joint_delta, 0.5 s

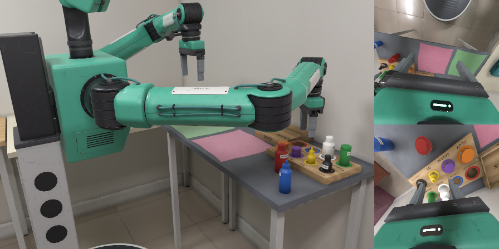R joints 91 45 -86 78 -91 94 -123, 694 -344 138, 1 -1 -100, 42 91 0, 62. L joints 112 13 -79 105 -65 99 -84, 421 -48 318, 0 0 -100, 0 100 0, 110. Torso joints 533. Base. Camera -132 -1100 546, 42 84 -33, 89 -46 -5

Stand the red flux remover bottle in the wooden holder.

R497588492700517494490500 L500500500498500501498500 T499 B500500500
